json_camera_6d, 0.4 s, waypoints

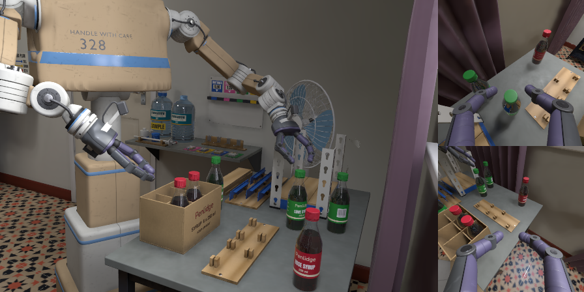R -149 56 761, 74 61 27, 16 23 -96, 26, tips 0 -22 146, 0 21 146. L 236 37 1050, 28 79 -54, -91 4 -41, 48, tips 0 33 146, 0 -32 146. Base. Camera 471, 5 -97 -22
{"right": {"position": [-0.149, 0.056, 0.761], "rotation": [0.649, -0.757, -0.077, 0.160, 0.234, -0.959], "gripper": 0.026, "thumb": [0.000, -0.022, 0.146], "index": [0.000, 0.021, 0.146]}, "left": {"position": [0.236, 0.037, 1.050], "rotation": [0.299, -0.605, -0.738, -0.913, 0.042, -0.405], "gripper": 0.048, "thumb": [0.000, 0.033, 0.146], "index": [0.000, -0.032, 0.146]}, "base": [0.000, 0.000, 0.000]}

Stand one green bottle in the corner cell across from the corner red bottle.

{"right": {"position": [-0.149, 0.056, 0.761], "rotation": [0.649, -0.757, -0.077, 0.160, 0.234, -0.959], "gripper": 0.026, "thumb": [0.000, -0.022, 0.145], "index": [0.000, 0.021, 0.146]}, "left": {"position": [0.236, 0.050, 1.053], "rotation": [0.299, -0.605, -0.738, -0.913, 0.042, -0.405], "gripper": 0.037, "thumb": [0.000, 0.026, 0.146], "index": [0.000, -0.027, 0.146]}, "base": [0.000, 0.000, -0.001]}
